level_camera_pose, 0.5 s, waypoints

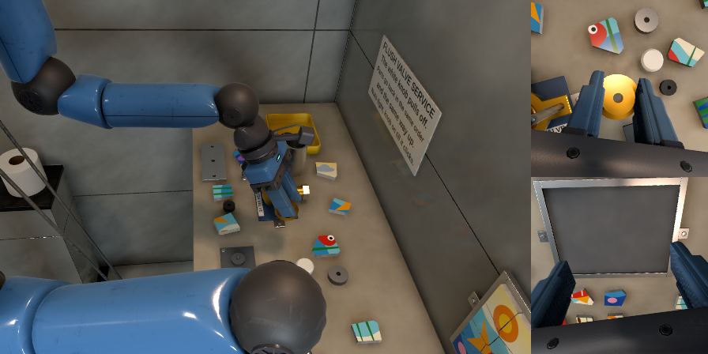R 29 524 164, 0 100 0, -29 0 96, 94. L 83 588 545, 48 87 -15, -30 0 -95, 31. Base. Camera 722, 4 69 72, 100 -6 0
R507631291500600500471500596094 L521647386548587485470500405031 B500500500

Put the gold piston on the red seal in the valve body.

L519625402549587493485500401020
